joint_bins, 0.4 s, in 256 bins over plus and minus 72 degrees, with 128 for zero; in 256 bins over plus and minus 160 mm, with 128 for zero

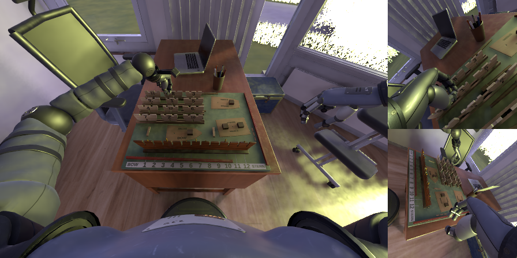R joints 74 101 -60 121 118 -67 -30, 383 -368 251, 0 0 -100, 65 76 0, 20, tips 15 29 125, 24 64 125, 6 64 125, -10 40 66, -21 39 60. L joints 73 34 -69 90 51 -72 42, 653 131 143, 0 -1 -100, -98 20 0, 0, tips 16 -43 120, 23 -55 123, 6 -56 122, -10 -40 63, -21 -39 57. Torso joints 606. Base. Head 0 54. Camera 133 0 567, 58 0 -82, 0 -100 0

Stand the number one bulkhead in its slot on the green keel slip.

128 128 128 128 128 128 128 53 128 128 128 128 128 128 128 128 128 128 128 128 128 128 128 126 123 127 117 119 127 139 44 128 129 129 128 127 129 128 126 129 128 128 128 128 128 128 128 128 128 128 128 128
